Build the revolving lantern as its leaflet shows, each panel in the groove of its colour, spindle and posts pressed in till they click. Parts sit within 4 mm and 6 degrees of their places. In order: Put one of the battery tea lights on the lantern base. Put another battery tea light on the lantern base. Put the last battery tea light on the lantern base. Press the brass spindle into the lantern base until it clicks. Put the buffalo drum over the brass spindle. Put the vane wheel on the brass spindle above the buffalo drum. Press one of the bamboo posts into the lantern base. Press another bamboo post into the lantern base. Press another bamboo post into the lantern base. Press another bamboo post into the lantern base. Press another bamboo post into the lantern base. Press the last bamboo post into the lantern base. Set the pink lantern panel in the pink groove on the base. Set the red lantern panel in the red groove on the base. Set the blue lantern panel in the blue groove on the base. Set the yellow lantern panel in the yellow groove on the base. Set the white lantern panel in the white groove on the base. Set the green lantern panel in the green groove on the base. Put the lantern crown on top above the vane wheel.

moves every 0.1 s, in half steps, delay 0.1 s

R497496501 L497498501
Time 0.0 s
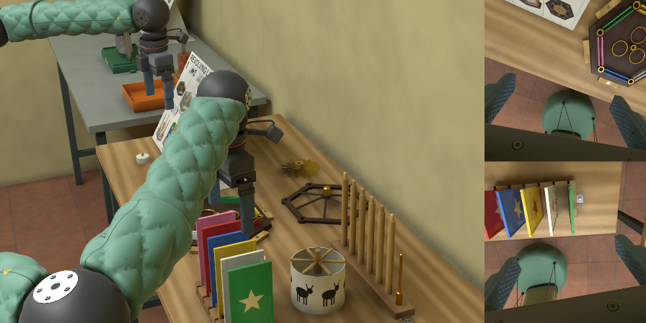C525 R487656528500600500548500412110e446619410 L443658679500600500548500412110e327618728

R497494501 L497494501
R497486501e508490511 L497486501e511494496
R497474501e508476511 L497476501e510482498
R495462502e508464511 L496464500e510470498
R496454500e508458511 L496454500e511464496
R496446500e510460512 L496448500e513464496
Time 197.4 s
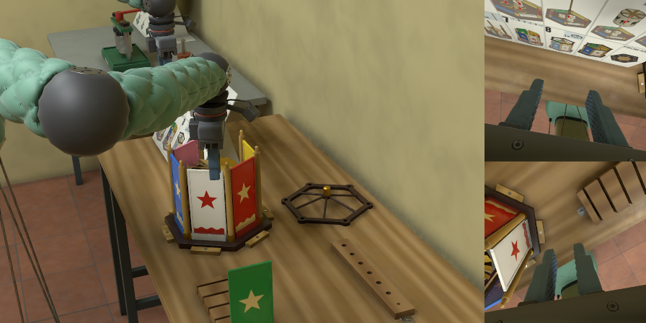C525 R479668589500600500499500400021e439584473 L442663731500600500532500405050e354596821

R524500396500484500500
R524500396500482500500
R524500396498484499500
R524498396498484499500
R525498395498484499500
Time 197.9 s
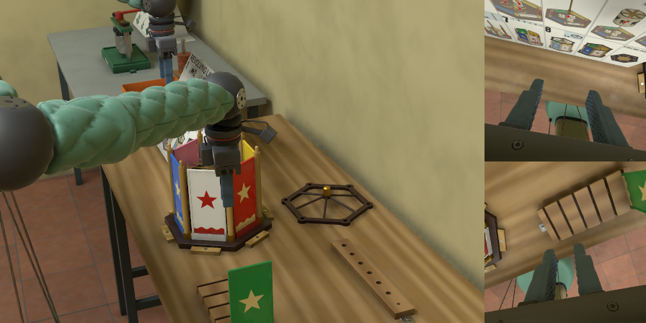C525 R486669562500600500514500401021e417587458 L442662731500600500532500405050e354596821

R522498396500484500500
R522502396500484500500
R522512404498484499500
R519526418499486497500
R511546445
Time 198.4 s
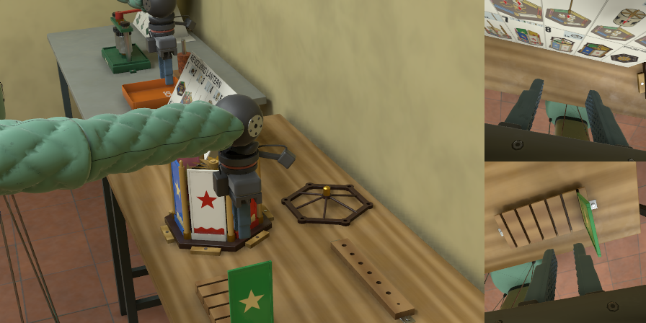C525 R493671532500600500530500405021e399589450 L442662731500600500532500405050e354596821

R505558472500496500500
R500556492
R498546499
R497532501
R497518501
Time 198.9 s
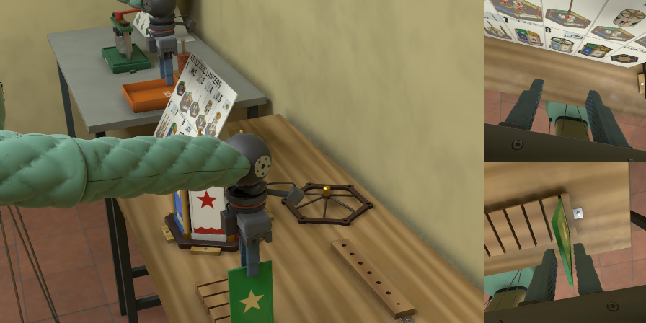C525 R494685526499600500533501405021e401590451 L442663731500600500532500405050e354596821

R496506501
hold
R497496501
hold
hold
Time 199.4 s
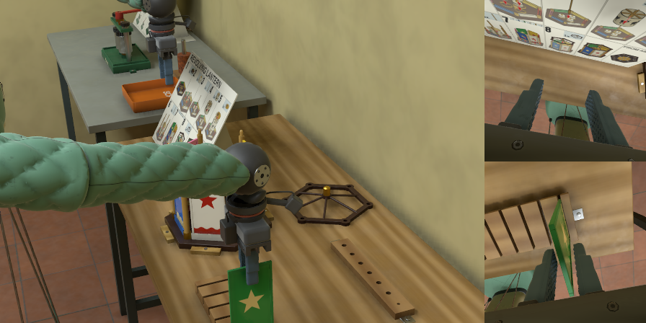C525 R494687526500600500532500405021e401590451 L442663731500600500532500405050e354596821

hold
R497496503
hold
R497496503
hold
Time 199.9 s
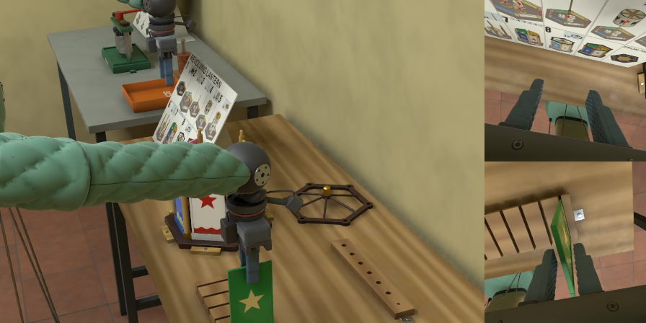C525 R494687527500600500532500405021e401590451 L442663731500600500532500405050e354596821

hold
R497496501498500499479
hold
hold
hold
hold
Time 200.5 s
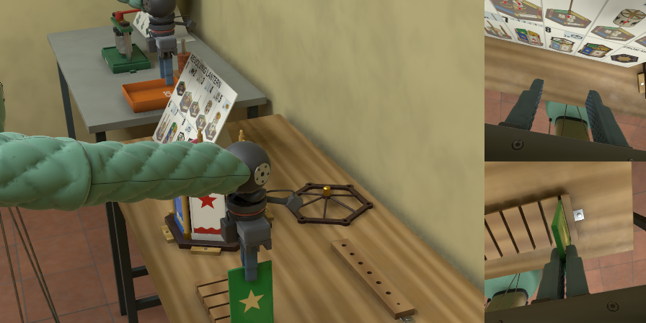C525 R494687527500600500532500405004e402590451 L442663731500600500532500405050e354596821

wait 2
R497486501
R497468501
R496442505
R495414511500502500500
R494398527
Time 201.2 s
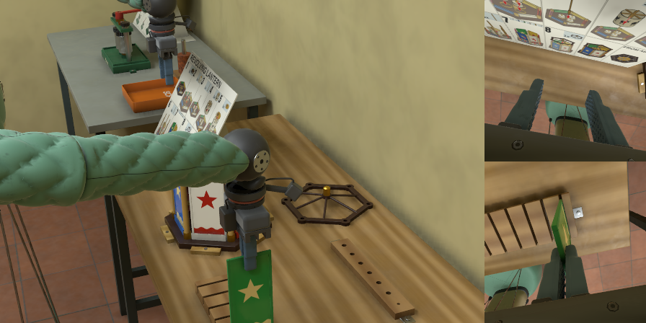C525 R494677528500600500532500405004e399589450 L442663731500600500532500405050e354596821

R492396546500504500500
R492406567500508500500
R491416581500510500500
R488428591500510500500
R487436601500510500500
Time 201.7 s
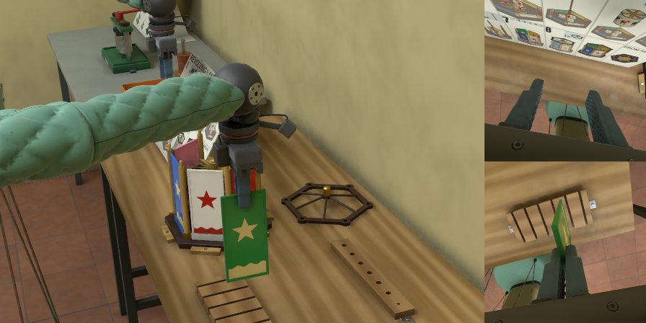C525 R493655542500600500526500404004e403588452 L442663731500600500532500405050e354596821

R486446605502510501500
R485452608502510501500e589482544 Le506502500
R484458610500512500500
R484460610500512500500
R484464612500512500500
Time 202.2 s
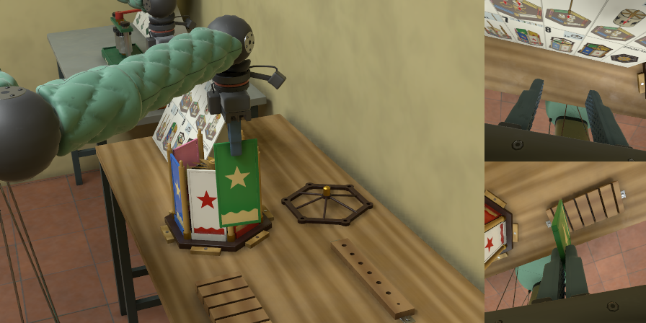C525 R490643569501600499517499401004e421584460 L442663731500600500532500405050e354596821

R484464612502510501500
R486464613502510501500e594474575
R484464610500512500500
R486462613500512500500
R483462614500512500500
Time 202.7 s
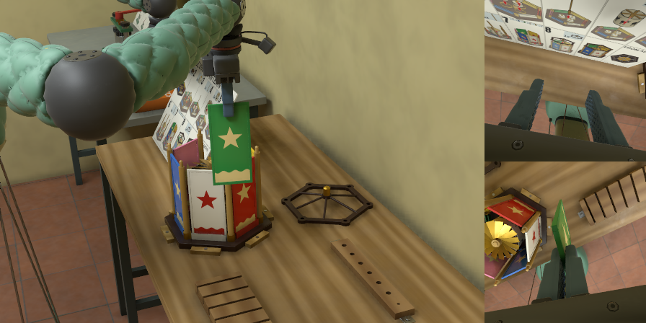C525 R486634598500600500506500400004e443579477 L442663731500600500532500405050e355596821

R484466610500512500500
R484464610502512501500e578470600
R484466610502510501500
R485464608501512498500
R484466612501512498500
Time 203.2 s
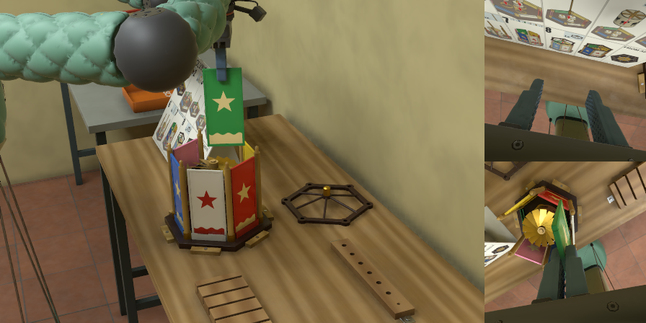C525 R483625630500600499495499400004e466570506 L442663731500600500532500405050e354595821

R486470611500512500500e559476613
R485480615502512501500e555476620
R486494613502512501500
R486520598503510499500
R490548581501508498500
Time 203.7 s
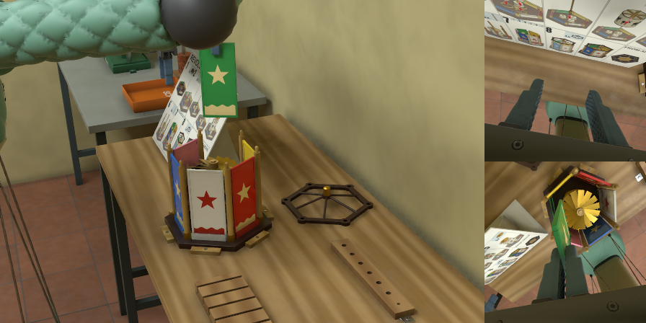C525 R480623659500600499484499401004e479565533 L442663731500600500532500405050e354595821

R492568554500506500500
R495574524e516536536
R497576503
R499572496503500499500
R499584497
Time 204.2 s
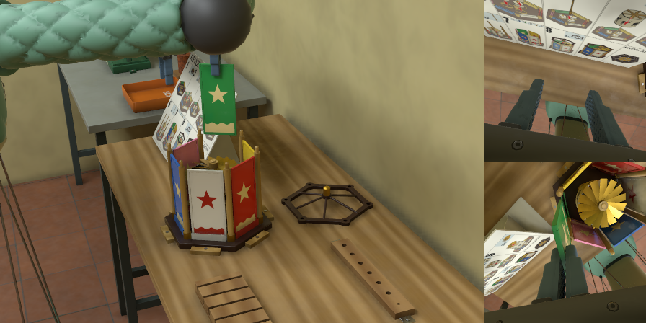C525 R479642667500600500481500402004e483574541 L442663731500600500532500405050e355595821

R499598497
R499610497e507558517
R499610497
R499600497
R497584495
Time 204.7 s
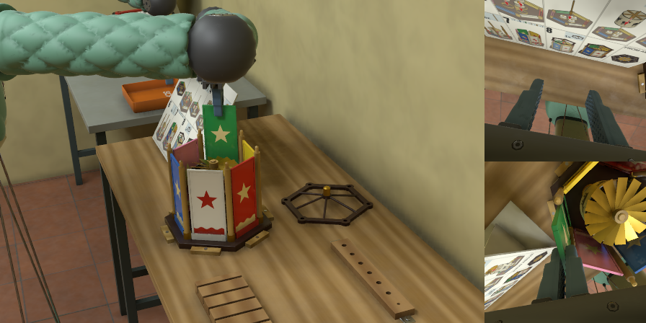C525 R479667667500600499482499402004e484585543 L442663731500600500532500405050e354595821

R497558495
R499538497
R499522497
hold
hold
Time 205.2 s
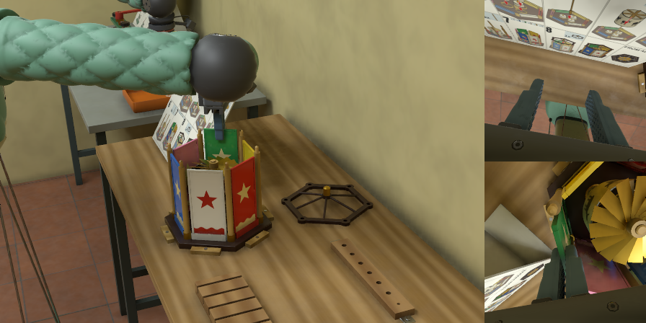C525 R479680667500600500482500402004e484593544 L442663731500600500532500405050e354595821

hold
hold
hold
R500498494
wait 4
R498502499
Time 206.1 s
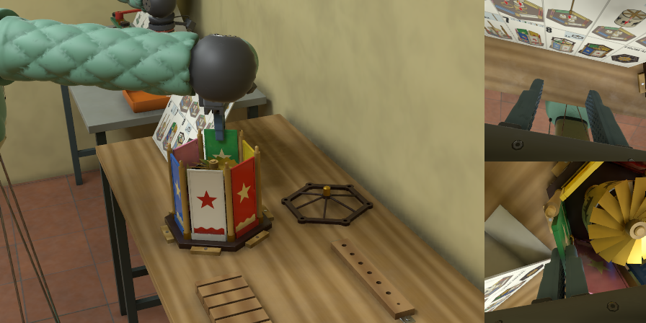C525 R479680667500600500482500402004e484593544 L442663731500600500532500405050e354595821

R498506499
R497508497
R497508497
R499510497
R499510497
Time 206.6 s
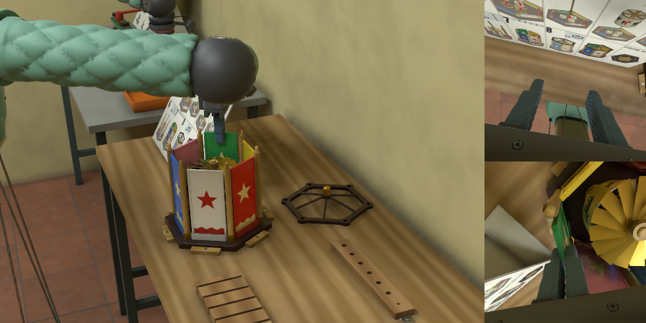C525 R479682667500600500482500402004e484595544 L442663731500600500532500405050e354595821

R499510497
R499510497
R499508497
R499504497
hold
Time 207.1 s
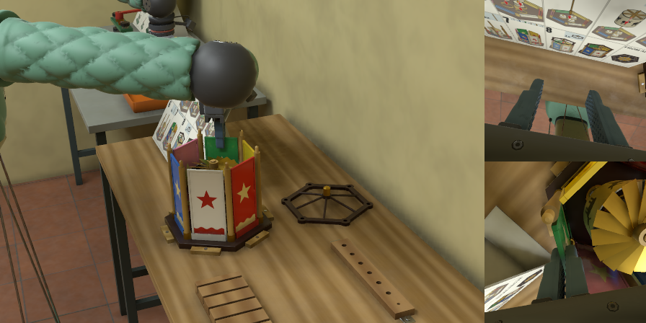C525 R479685667500600500482500402004e484596545 L442663731500600500532500405050e354595821

hold
R497498497500500500510
R497498497500500500509
hold
R499498497
R499494497
R499480497
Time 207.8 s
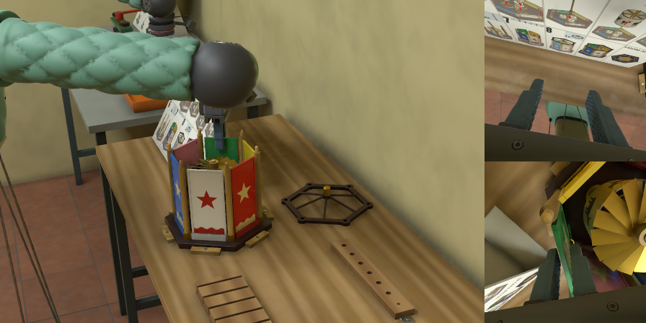C525 R479685667500600500482500402014e484597545 L442663731500600500532500405050e354595821

R499458497e503482505
R501430498e503466499
R509418499e502460501
R528420498
R550444495500498500525
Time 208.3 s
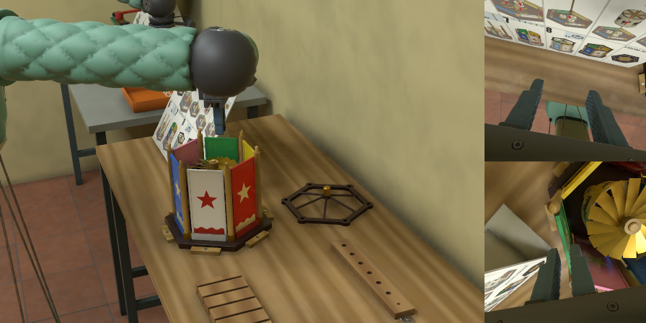C525 R480673667500600500482500402013e484589543 L442663731500600500532500405050e354595821

R578476493500496500500
R597504492500496500500
R605524493500496500500
R602532494e505522523
R599540493501496498500e506524527
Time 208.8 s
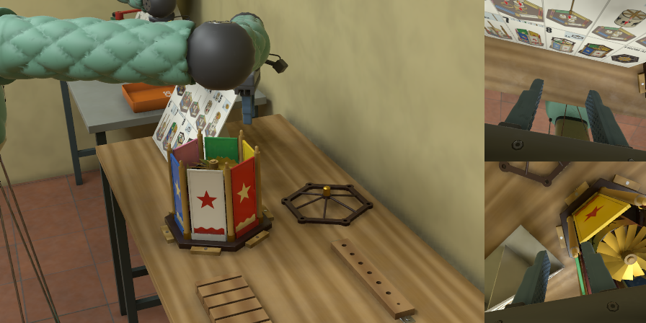C525 R500668666499600500484500401038e484588543 L442663731500600500532500405050e354596821

R597542492501496498500e507526531
R599546491501496498500e506534533
R597548492501496498500e508538542
R590556494501496498500e509540551
R583566495
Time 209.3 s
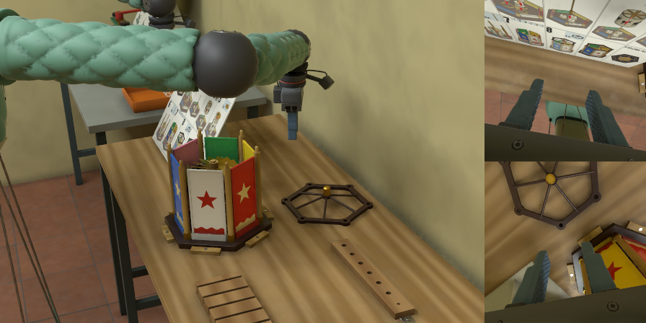C525 R526680665499600500488500401038e485593548 L442662731500600500532500405050e354595821

R575576494501498498500
R559584493
R537584495501498498500
R518572497
R505554497
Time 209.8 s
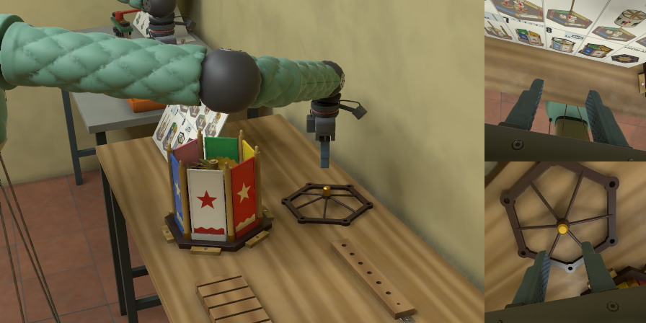C525 R544702664499600500490500401038e485606558 L442663731500600500532500405050e354595821

R501532498
R496514499
hold
R499498497
hold
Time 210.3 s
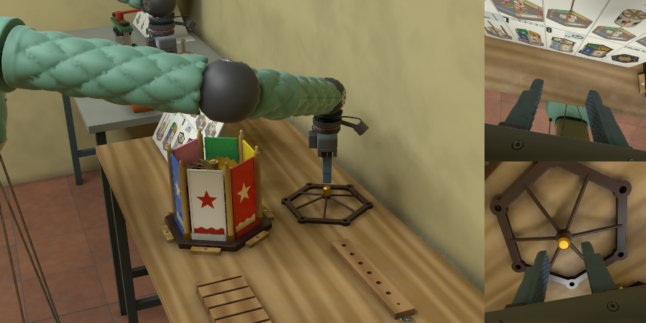C525 R544708664500600500490500401038e485609559 L442663731500600500532500405050e354595821

R499500497
R498512499
R498526499500498500500
R498538499
R500538500
R498532499
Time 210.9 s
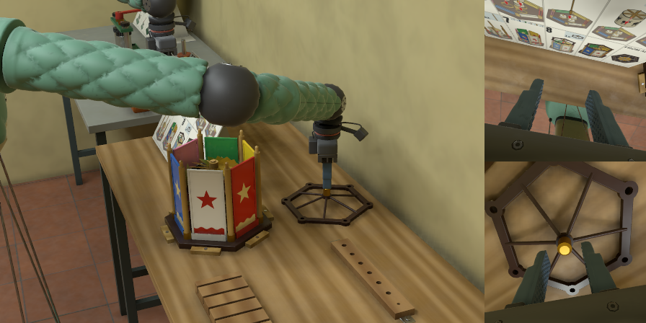C525 R544715664500600500491500400038e485613562 L442663731500600500532500405050e354595821

R499518497
hold
hold
R498496499500500500462
hold
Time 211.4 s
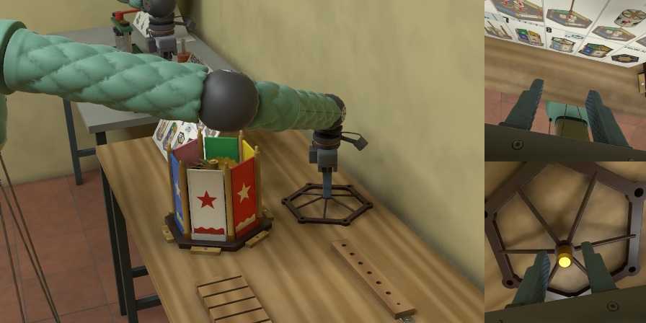C525 R544719664500600500491500400038e485615562 L442663731500600500532500405050e354595821

hold
hold
hold
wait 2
R499486497
R499470497
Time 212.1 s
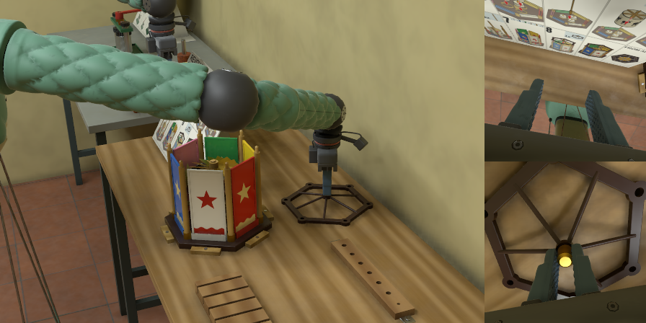C525 R544719664500600500491500400017e485615562 L442663731500600500532500405050e354595821

R499442497
R499416497e506462500
R499398497
R499388497
R492386498
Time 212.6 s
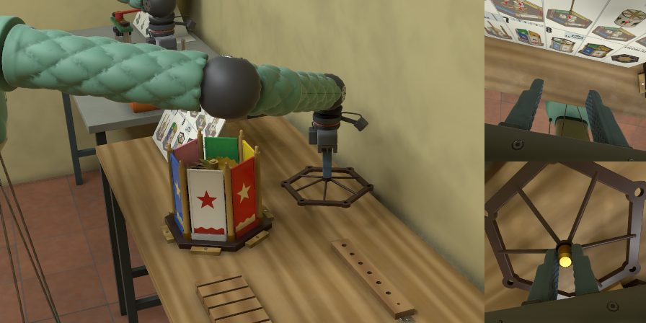C525 R544701664500600500491500400017e486603557 L442663731500600500532500405050e354595821

R487386494
R478390489
R468394488
R454402486e498454479 Le509506497
R441406482
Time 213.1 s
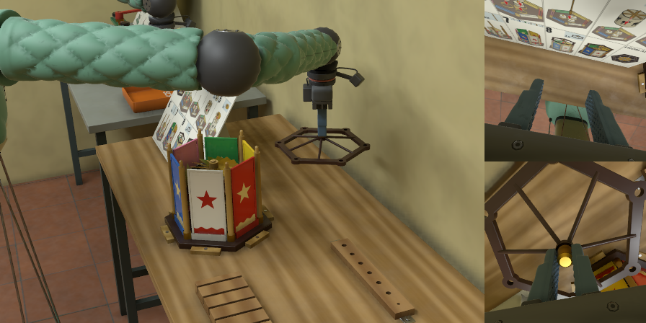C525 R540675663500600500491500400017e485592551 L442663731500600500532500405050e354595821

R426420477
R412438473
R403456470
R397470468
R395484467e488494465
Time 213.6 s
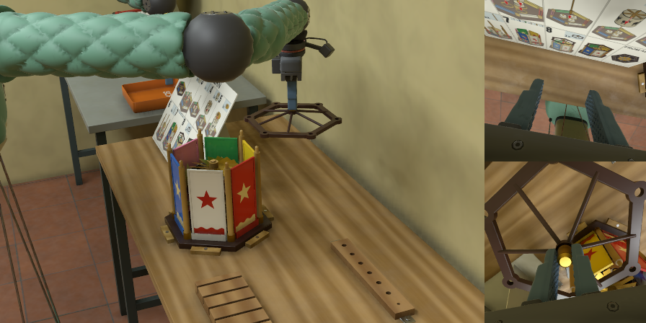C525 R518656657501600500491500400017e481582535 L442663731500600500532500405050e354596821

R395492467e487496462
R392496469e487498467
R389498467
R392500469
R396506470
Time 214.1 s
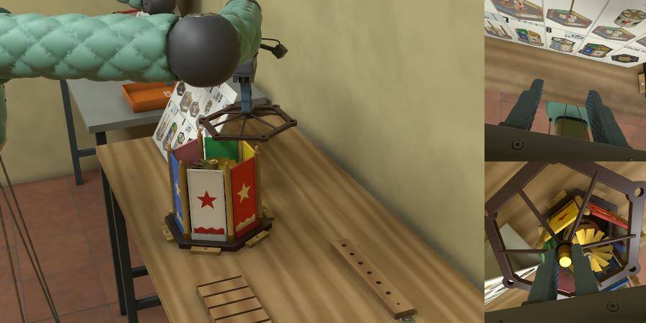C525 R493654649501600500491500400017e477580525 L442663731500600500532500405050e354596821

R416518474
R443530482
R469534490e503514505
R489528496e505510506
R496516499e504512508
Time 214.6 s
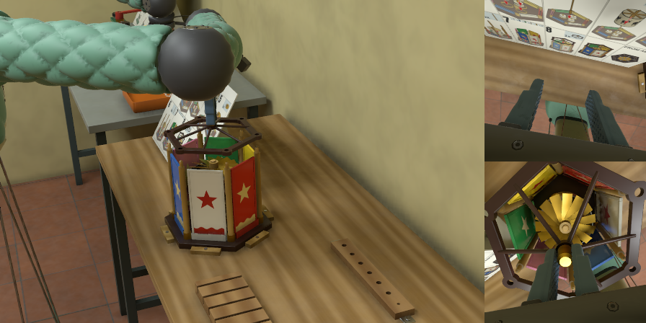C525 R475661644500600500491500400017e475583520 L442663731500600500532500405050e354595821

hold
hold
hold
hold
hold
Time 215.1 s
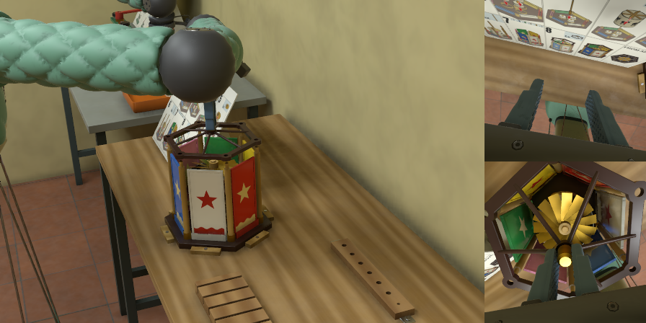C525 R475662644500600500491500400017e475584520 L442663731500600500532500405050e354596821

hold
R498500499
hold
R498498499
hold
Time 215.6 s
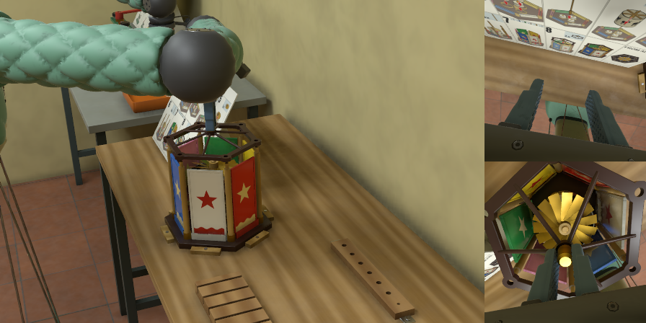C525 R475663644500600500491500400017e476584520 L442663731500600500532500405050e354596821

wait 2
R499500497
R499504497501498498500
R499508497
R498508499
R498508499
R498510499
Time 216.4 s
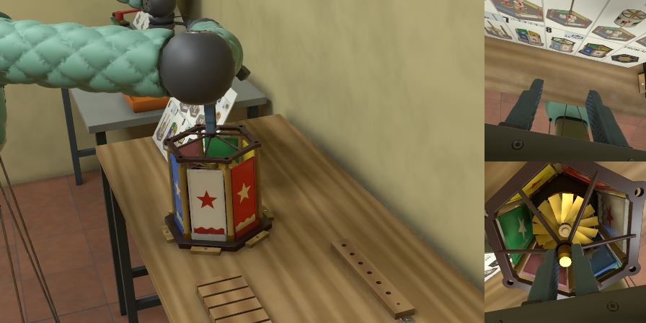C525 R475665644501600500491500400017e476585520 L442663731500600500532500405050e354596821

R499510497
R499510497
R497508497
R496506499
hold
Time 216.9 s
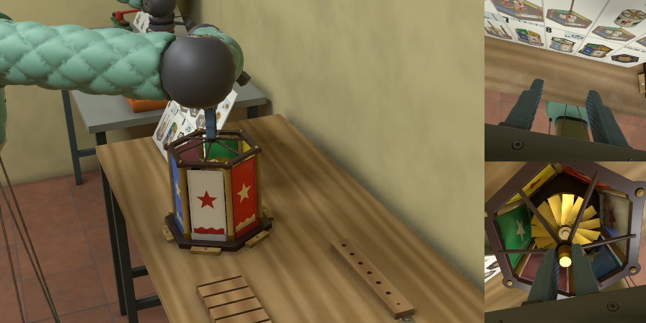C525 R475668644501600500491500400017e476587521 L442663731500600500532500405050e354596821

hold
R499498497
hold
R499498497500500500521
hold
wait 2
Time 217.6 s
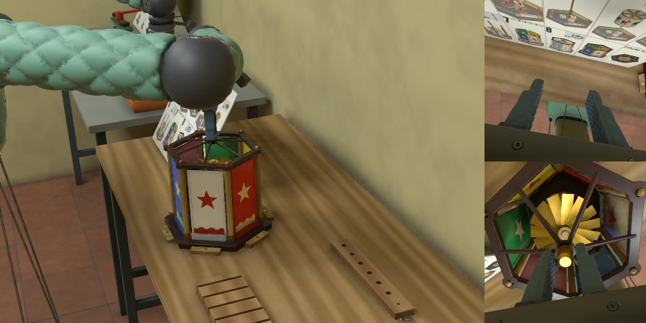C525 R475668644500600500491500400035e476587521 L442663731500600500532500405050e354596821

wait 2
R498492499
R498478499
R499462496
R501448490
R505448472e489474476
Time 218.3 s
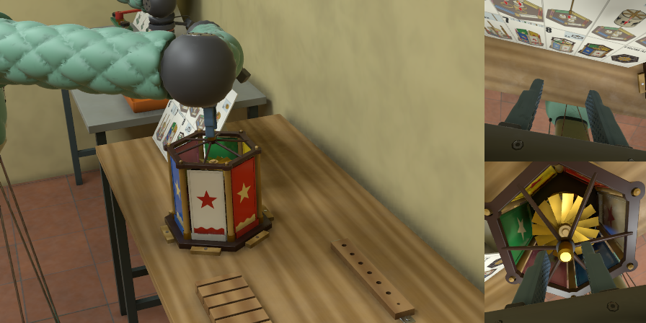C525 R475665644500600500491500400038e476585520 L442663731500600500532500405050e354596821

R512460447
R517482424
R520504408
R525512401
R525518399
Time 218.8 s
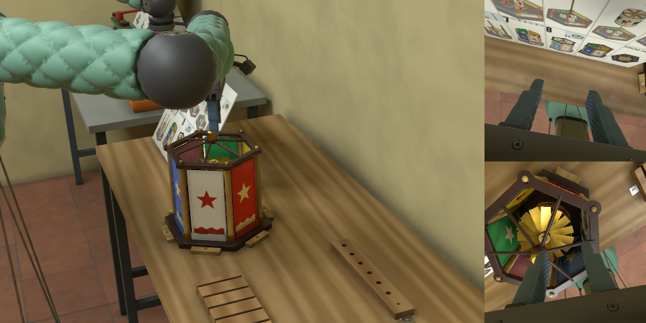C525 R479657630500600500491500400038e468582506 L442663731500600500532500405050e354595821

R523518405e449508429 Le509506497
R521514414e452504439
R519510426e461506456
R512506449e474508469
R507502471e489504488
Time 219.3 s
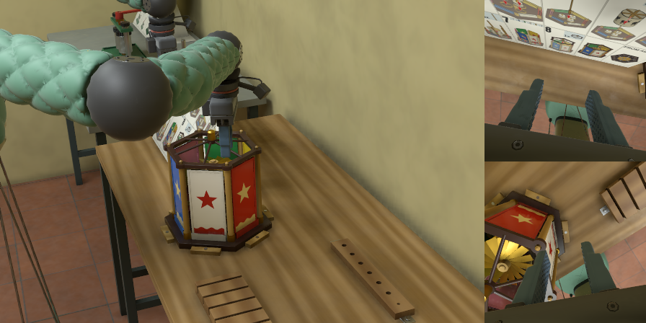C525 R486662605500600500492500400038e451585485 L442663731500600500532500405050e354596821

hold
hold
hold
R496498501
hold
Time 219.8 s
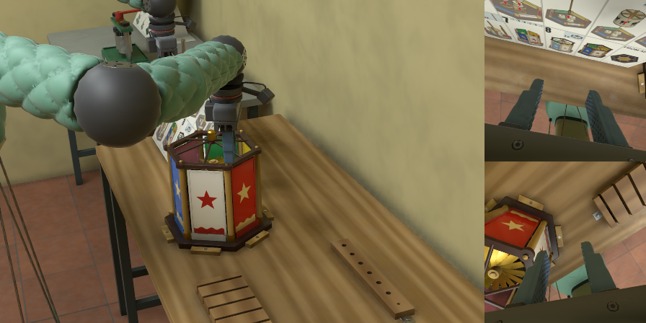C525 R486663603500600500491500400038e450585483 L442663731500600500532500405050e355596821

hold
R496496501
hold
hold
hold
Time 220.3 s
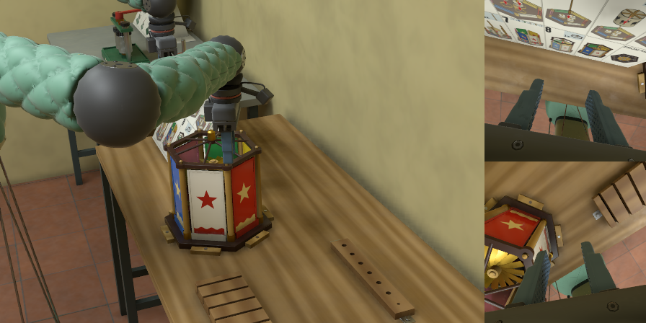C525 R486663603500600500491500400038e450585483 L442663731500600500532500405050e354596821

hold
hold
hold
hold
hold
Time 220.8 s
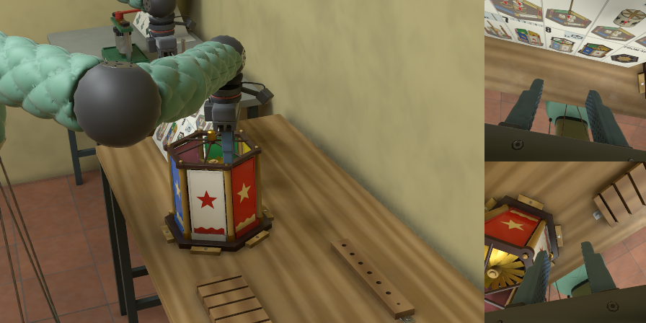C525 R486663603500600500491500400038e450585483 L442663731500600500532500405050e354596821

done
